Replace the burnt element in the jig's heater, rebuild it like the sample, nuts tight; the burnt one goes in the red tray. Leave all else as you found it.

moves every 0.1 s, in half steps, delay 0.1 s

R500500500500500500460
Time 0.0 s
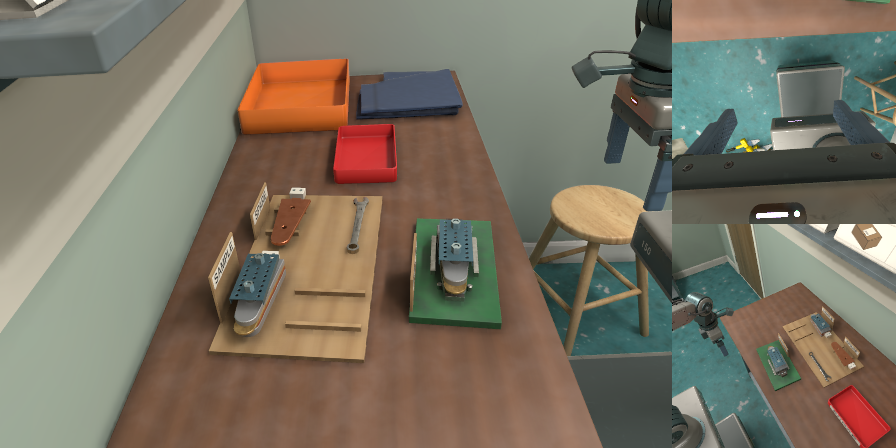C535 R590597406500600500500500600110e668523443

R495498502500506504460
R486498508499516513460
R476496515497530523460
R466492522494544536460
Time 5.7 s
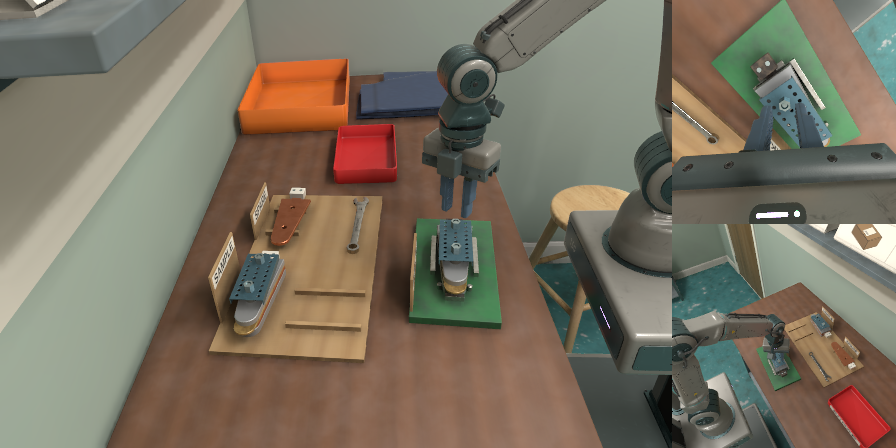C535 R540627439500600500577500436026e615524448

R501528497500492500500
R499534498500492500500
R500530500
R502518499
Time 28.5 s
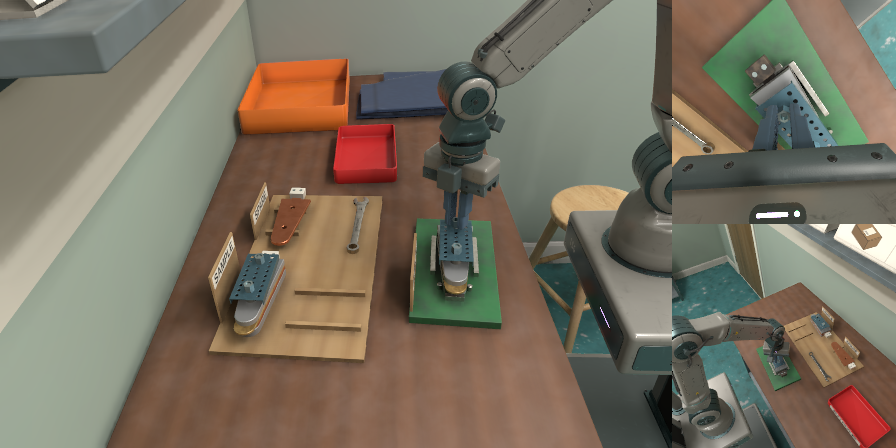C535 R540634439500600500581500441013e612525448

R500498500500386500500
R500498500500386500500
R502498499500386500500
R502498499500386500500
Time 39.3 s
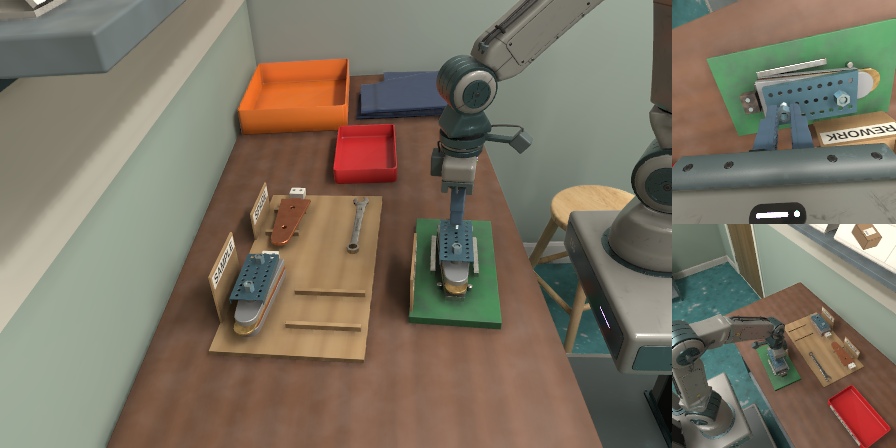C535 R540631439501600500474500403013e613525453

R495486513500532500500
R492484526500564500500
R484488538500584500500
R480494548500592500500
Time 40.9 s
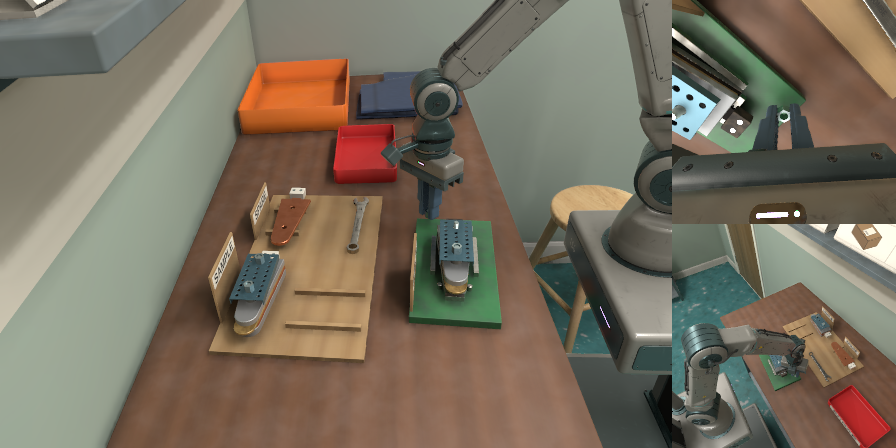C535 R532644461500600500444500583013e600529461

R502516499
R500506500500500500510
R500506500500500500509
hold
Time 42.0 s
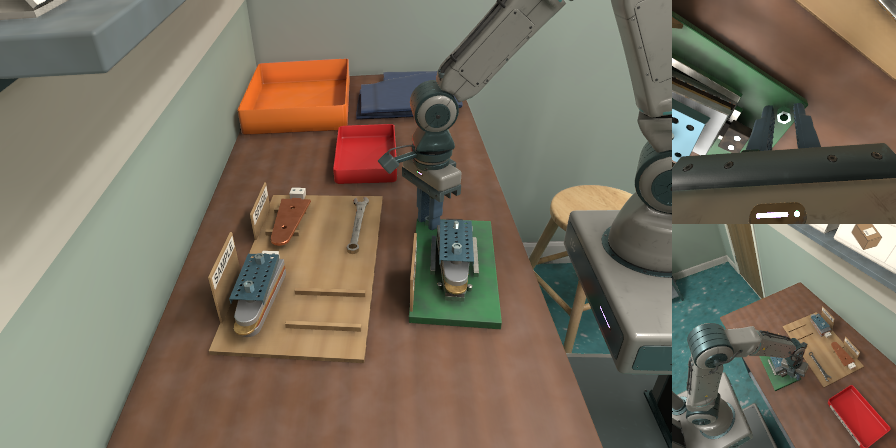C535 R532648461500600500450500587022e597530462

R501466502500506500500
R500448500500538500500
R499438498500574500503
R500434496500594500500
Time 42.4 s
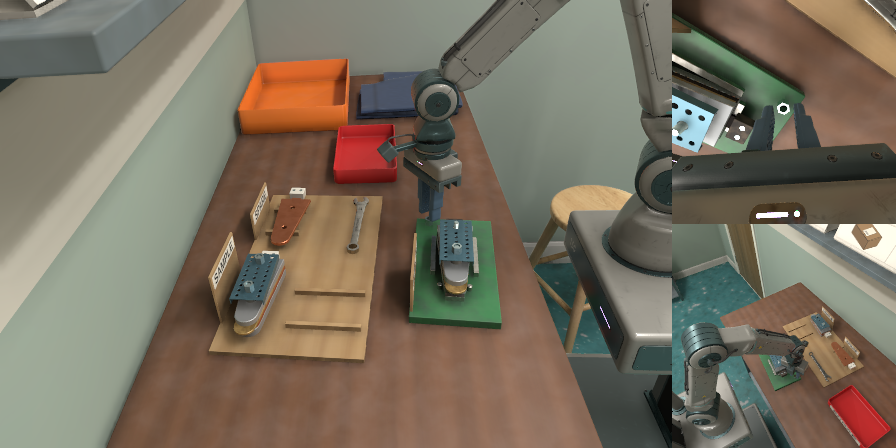C535 R532642461500600500460500592022e601528460

R503438492500598500500
R504454474500600500500
R506474455499600498500
R508488439498600501500
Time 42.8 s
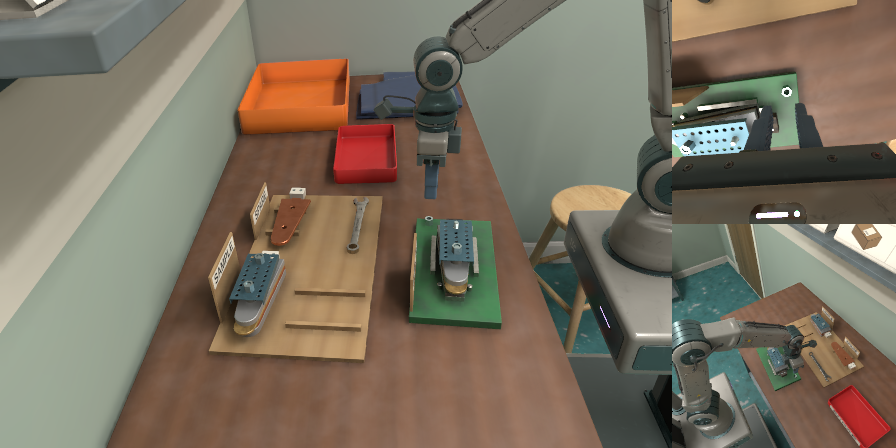C535 R533629458500600500529500596025e608526454

R510496434498600501500
R510500430500600500500
R509502428499602498500
R511500427498602501500
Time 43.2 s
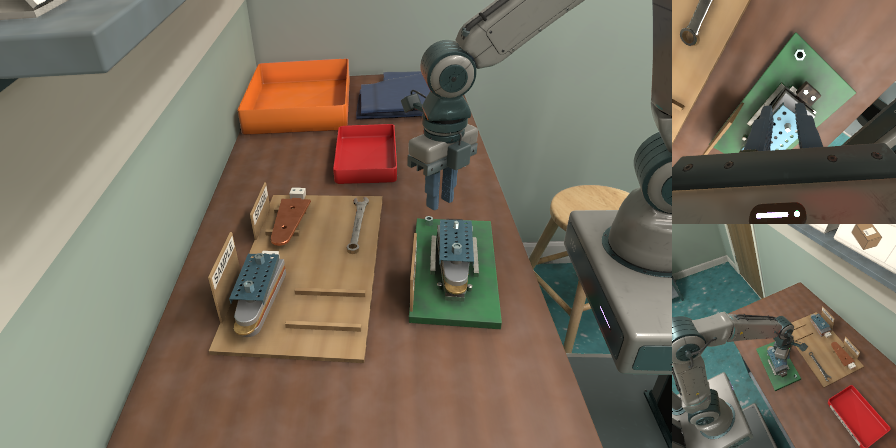C535 R534628445500600500586500551025e610525450

R512500429498600501500
R511502431498600501500
R509506437497598499500
R507512453499584498500
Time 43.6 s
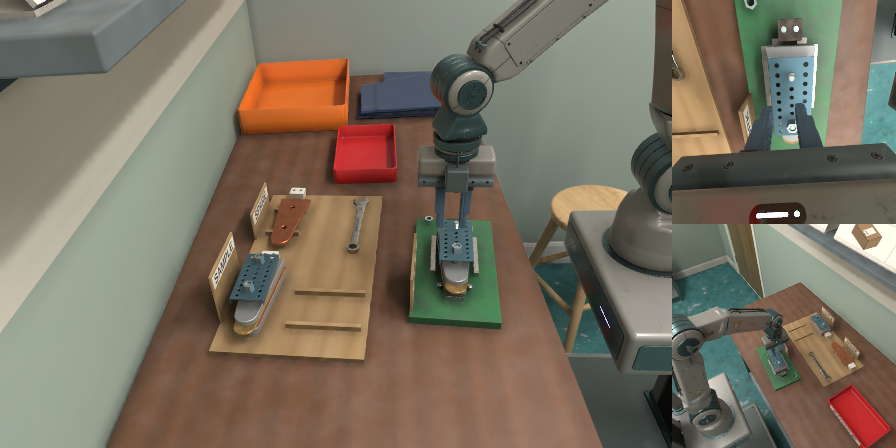C535 R537628429500600500598500480025e611525446

R503516472500564500500
R501512488500536500500
R501504497
R500500500
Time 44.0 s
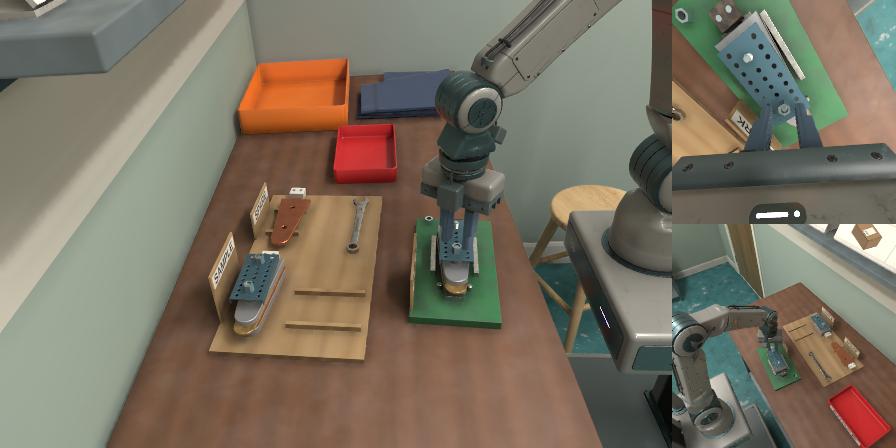C535 R538631422500600500578500437025e609526445

hold
R500502500
R501514502
R501526502500502500500
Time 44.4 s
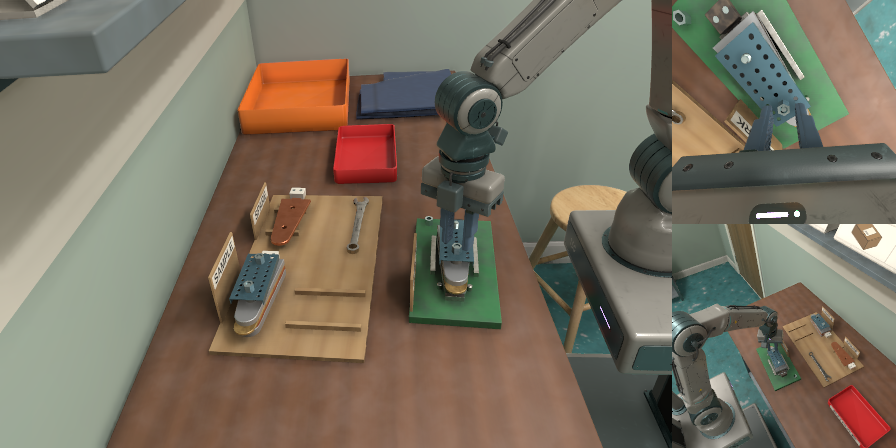C535 R537631422500600500578500437025e608526445

R501520502
R500508500
R502502499
hold
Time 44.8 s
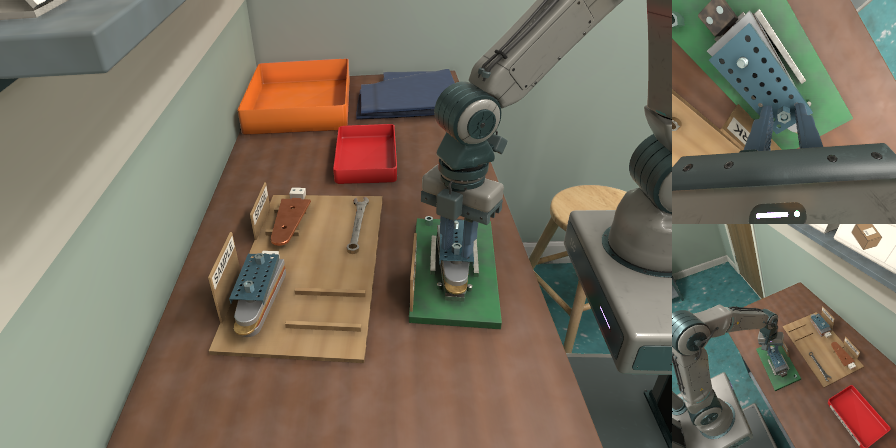C535 R538635423500600500577500436025e606526445

R500500500
R500498500500500500482
hold
R500500500
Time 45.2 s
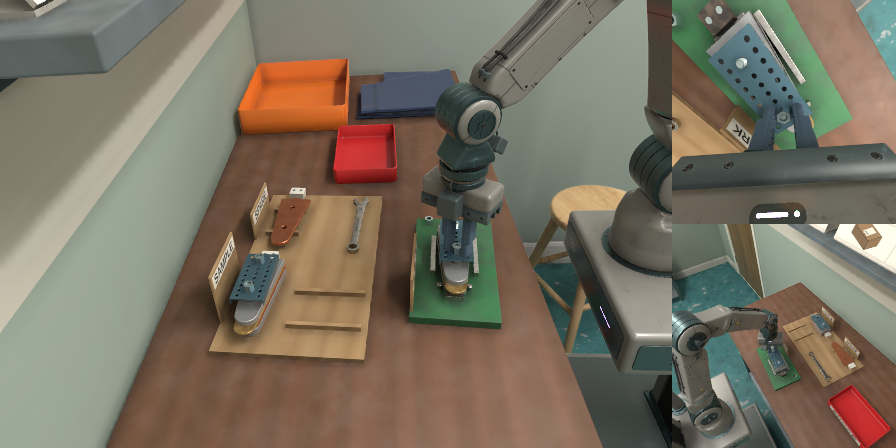C535 R538635423500600500577500436013e606526445

R500500500
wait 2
R500500500501454502500e500500511
R500500500501408502500
R500500500500388500500
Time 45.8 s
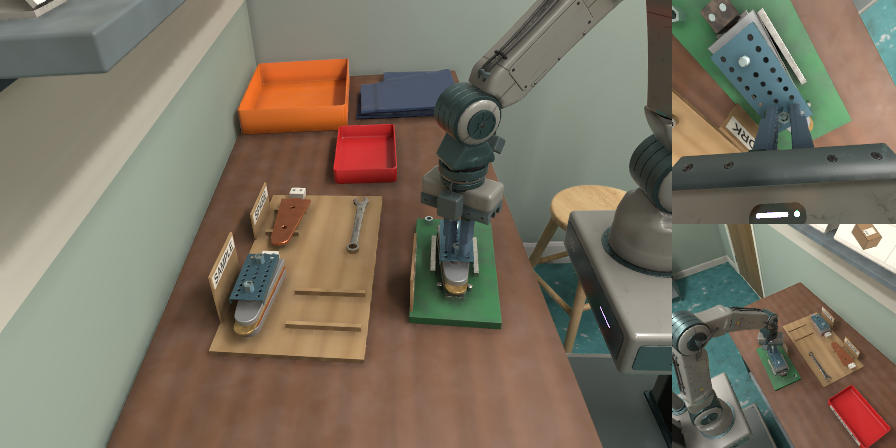C535 R538635423500600500589500455013e606526446

R500500500500386500500
R502500499500386500500
R502500499500386500500
R502500499500386500500
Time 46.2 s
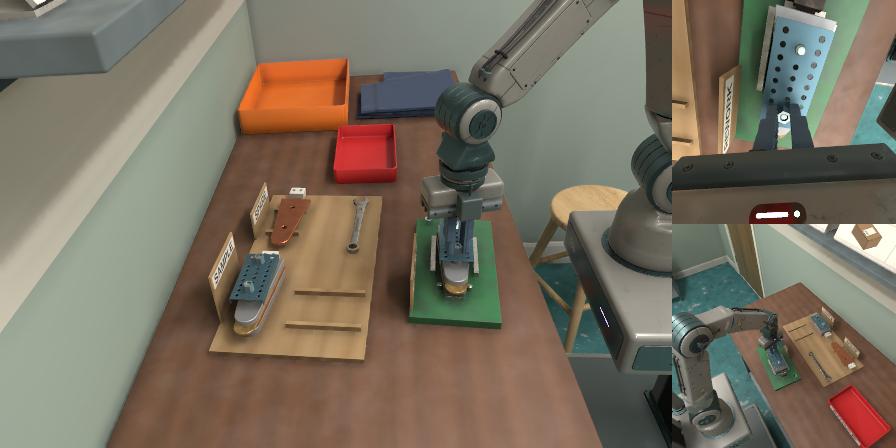C535 R537635423500600500597500526013e606526447

R502500499500386500500
R503500501500386500500
R503500501499386498500
R503500501499386498500
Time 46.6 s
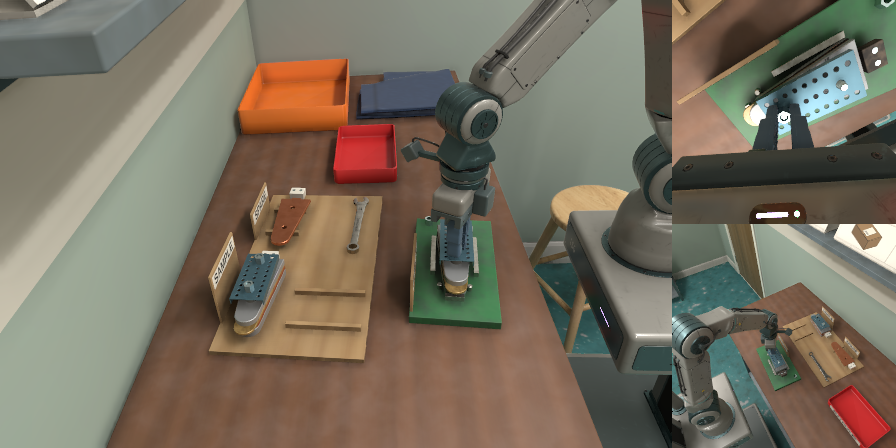C535 R537635422499600500545500589013e606526448

R503500501500386500500
R503500501500388500500
R503500501500388500500
R503500501500386500500e495502518
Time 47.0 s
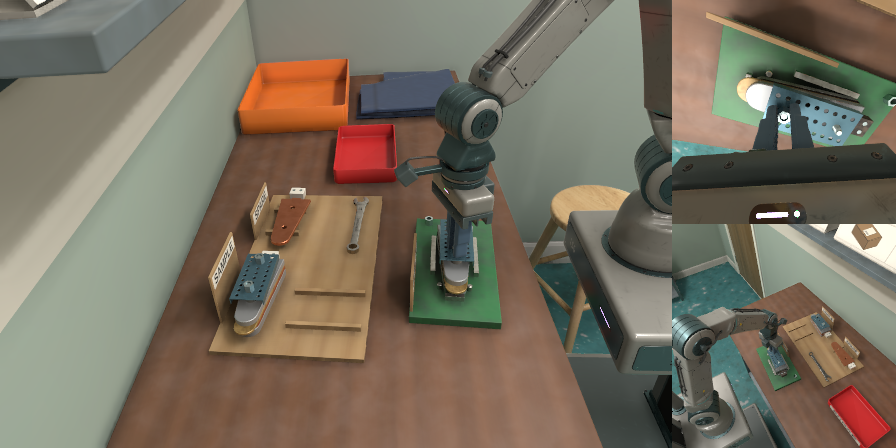C535 R537634422500600500464500593013e605526450

R503500501500390500500
R503500501500410500500
R503500501500426500500
R501500502500416500500
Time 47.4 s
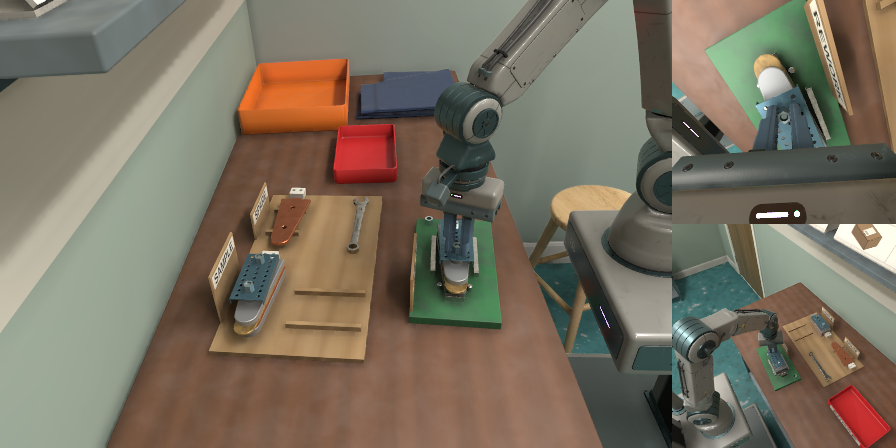C535 R538634422500600500409500542013e604527453

R501500502500398500500
R501500502500390500500
R501500502500388500500
R501500502500386500500
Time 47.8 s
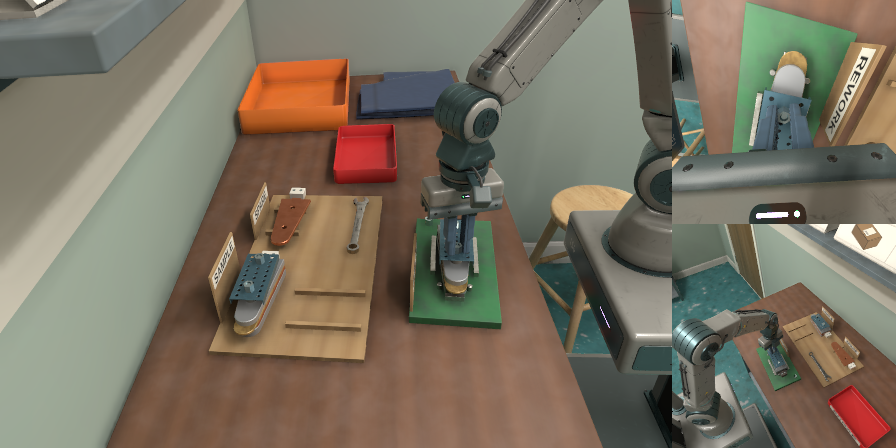C535 R538634422500600500407501464013e602528457

R501500502501386502500
R500500500498388501500e490510535
R500500500500394500500
R500500500500432500500
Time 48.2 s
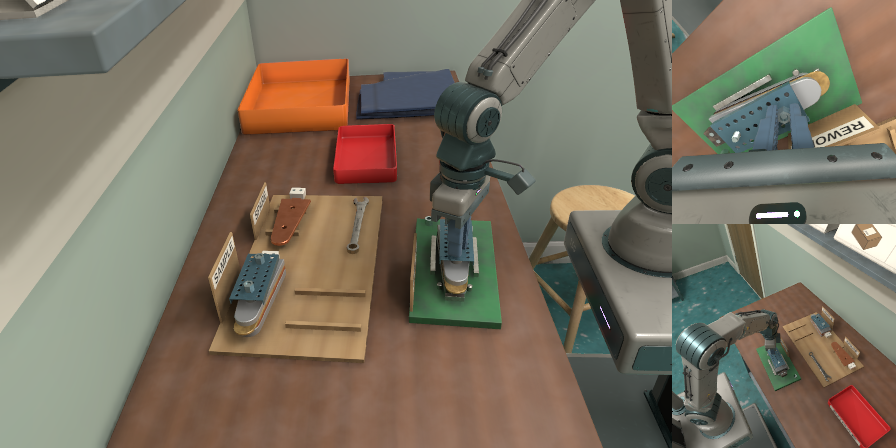C535 R538634423501600500455500411013e601529461

hold
hold
R500500500498500501500
hold
hold
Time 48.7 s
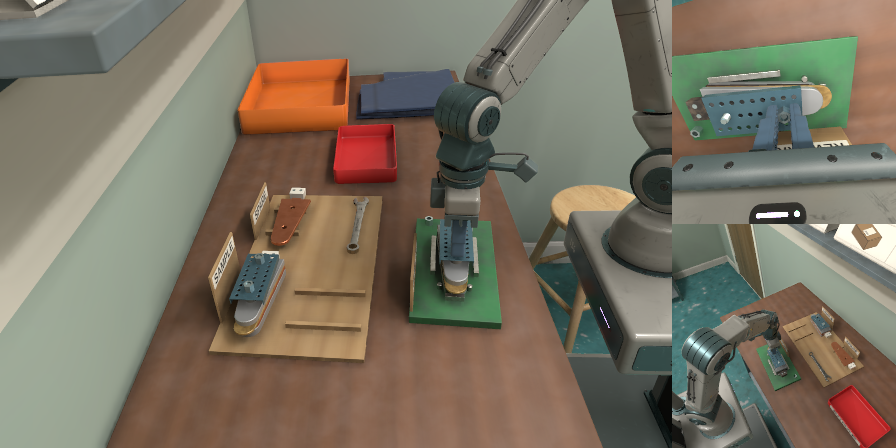C535 R538634423500600500483500401013e600530465

R500500500500500500510
R500500500500500500508
hold
hold
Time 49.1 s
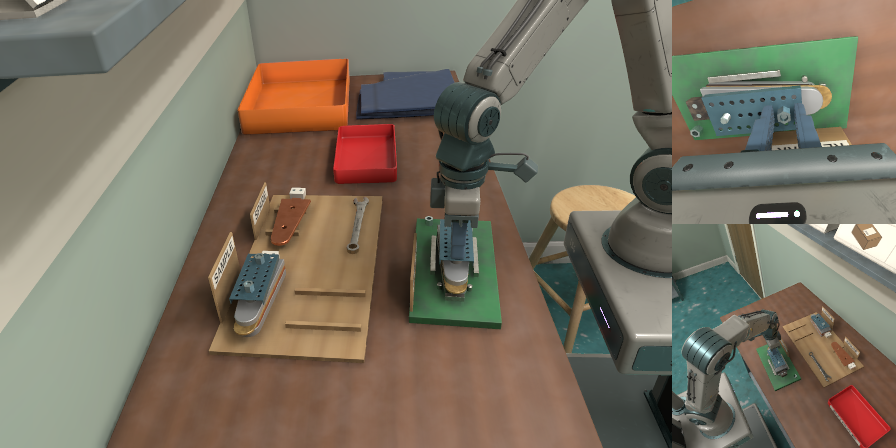C535 R538634423501600500483501401021e600530464

R500500500498508501500
R500500500500546500500
R500500500500588500500
R499498498500610500500
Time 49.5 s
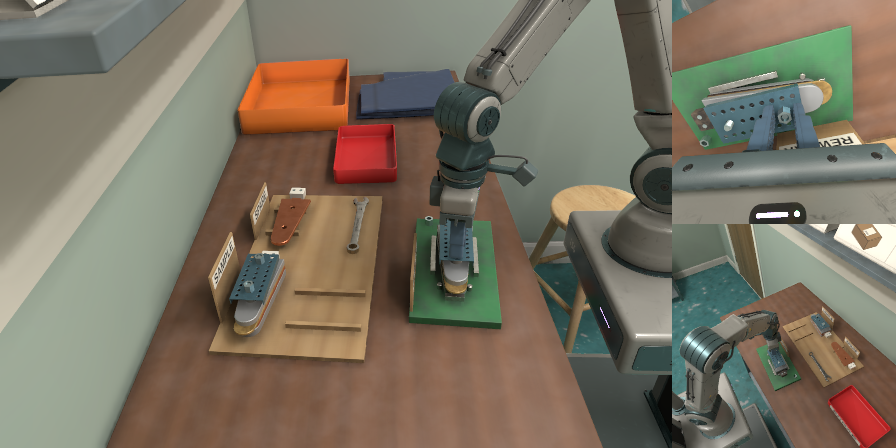C535 R538635423500600500461500408021e600529463

R500498500500614500500
R500500500500614500500
R500500500500612500500
R500500500500612500500
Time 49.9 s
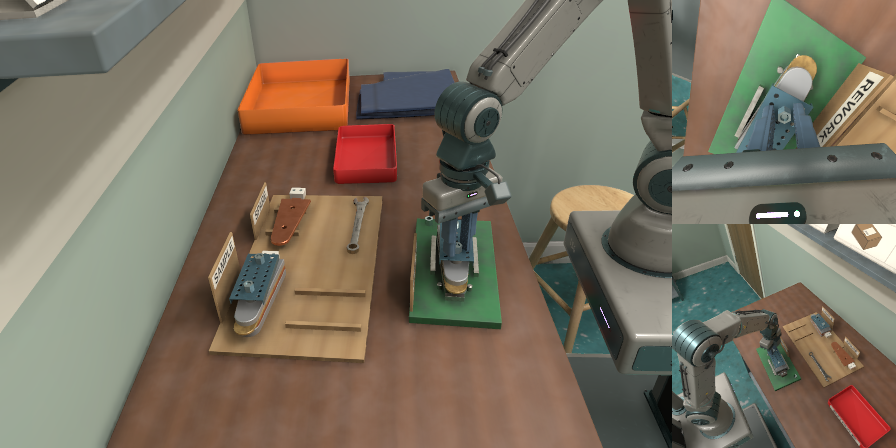C535 R538634422500600500406500467021e603528456

R501500502500614500500
R501500502499614498500
R500500500499614498500
R498500501500612500500
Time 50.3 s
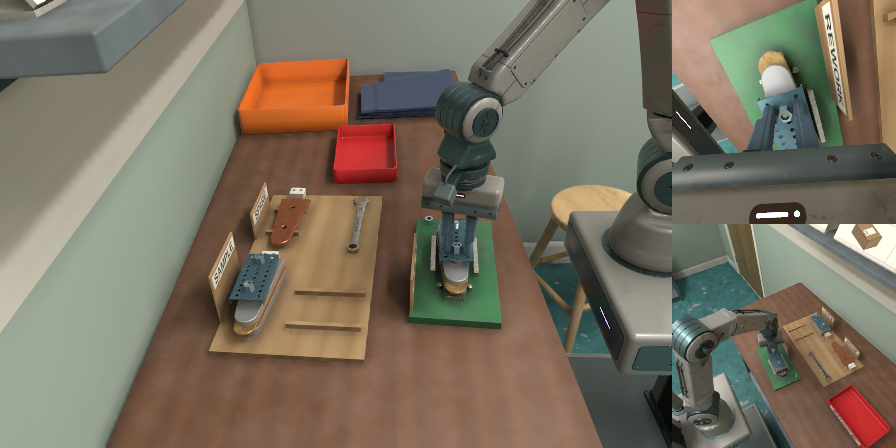C535 R538634423500600500412500548021e605527452

R500500500500612500500
R500500500500614500500
R500500500500614500500
R500500500500614500500
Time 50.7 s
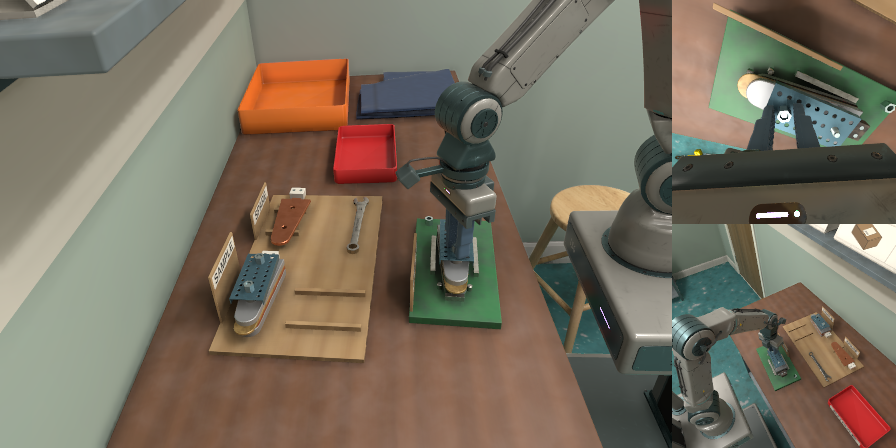C535 R538634423500600500477500597021e605527450

R500500500498614501500
R500500500498614501500
R501500502499614498500
R500500500499612498500e498500501
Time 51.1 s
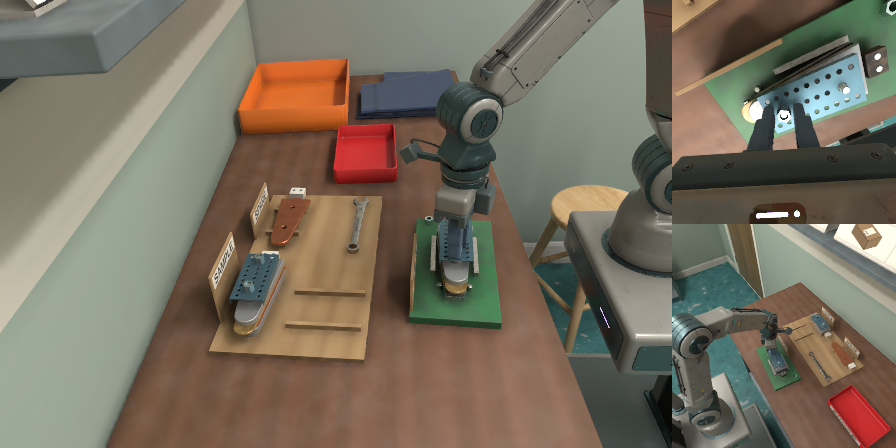C535 R538634423500600500557500582021e606526448

R500500500500612500500
R501500502500614500500
R500500500500614500500
R499500498500614500500
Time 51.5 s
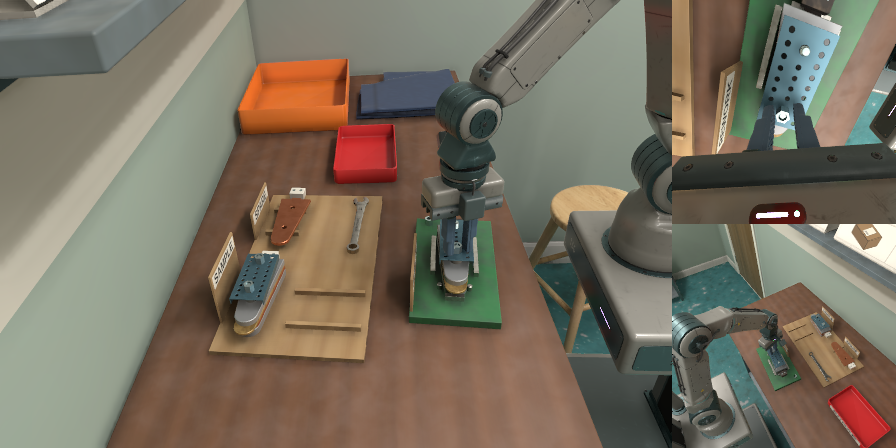C535 R538635423500600500599500513021e606526447

R500498500500610500500
R500498500500590500500
R500500500498566501500
R500500500500536500500
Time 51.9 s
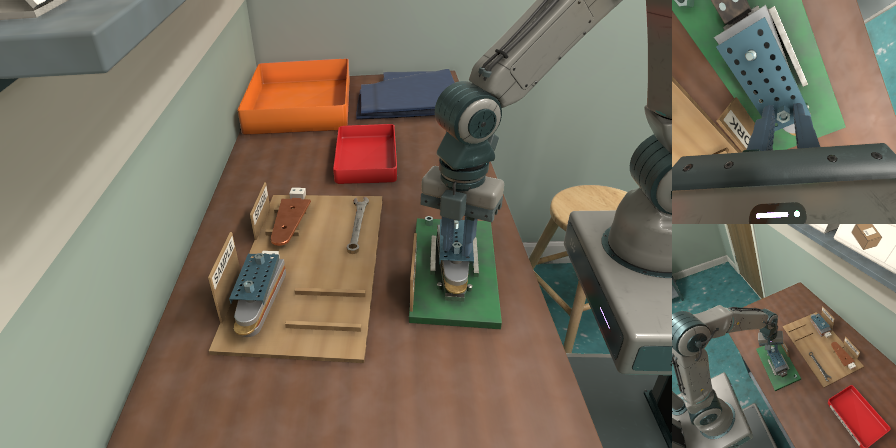C535 R538634423500600500583500445021e606526445

R500500500500514500500
hold
R501500502500500500486
hold
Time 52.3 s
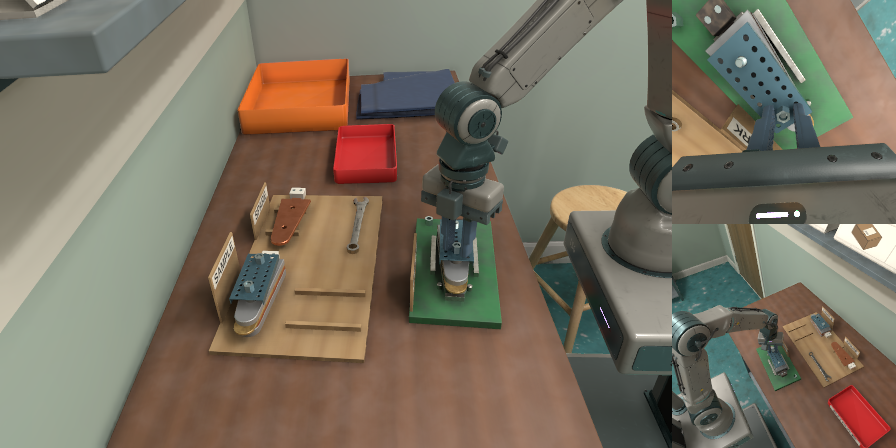C535 R538634423500600500576500436013e607526445

hold
hold
R500500500501492502500
R500500500501452502500
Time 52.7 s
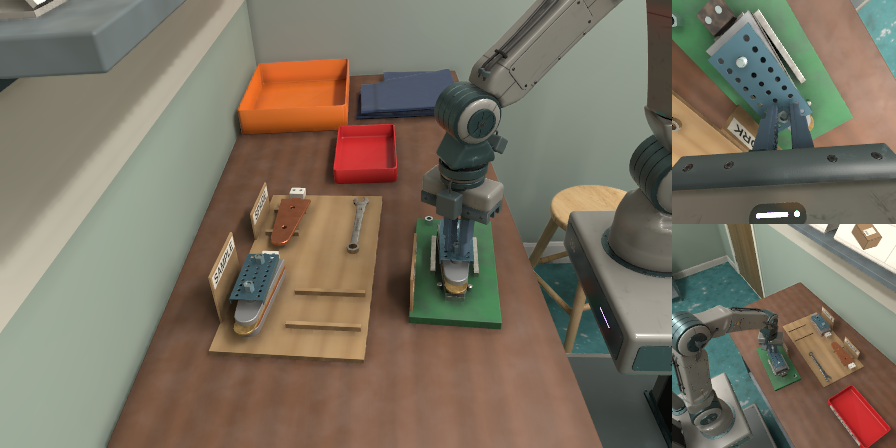C535 R538634423500600500577500436013e606526445

R500500500500410500500
R500500500500392500500
R500500500501388502500
R502498499501386502500
